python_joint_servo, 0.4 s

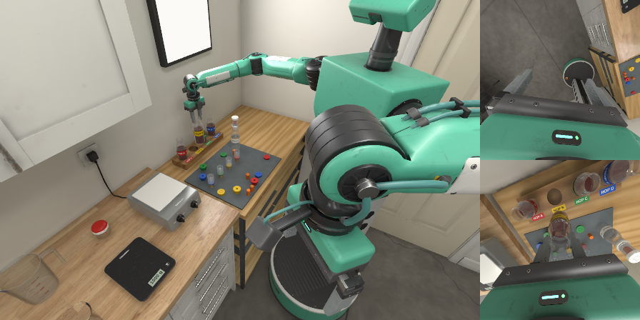R joints 64 72 -71 79 -96 83 -117, 572 -605 271, -1 1 -100, -84 -54 0, 38. L joints -24 127 29 95 123 -87 21, 542 449 589, 0 0 -100, 0 -100 0, 110. Torso joints 886. Base. Camera 689 583 932, -23 -74 -64, -95 30 -1
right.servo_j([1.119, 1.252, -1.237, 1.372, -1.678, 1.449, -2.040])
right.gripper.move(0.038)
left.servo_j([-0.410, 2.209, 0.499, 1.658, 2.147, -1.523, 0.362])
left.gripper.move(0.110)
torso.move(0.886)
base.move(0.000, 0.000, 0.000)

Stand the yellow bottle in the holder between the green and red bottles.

right.servo_j([1.113, 1.112, -1.239, 1.049, -1.701, 1.398, -2.228])
right.gripper.move(0.001)
left.servo_j([-0.407, 2.206, 0.497, 1.661, 2.146, -1.524, 0.363])
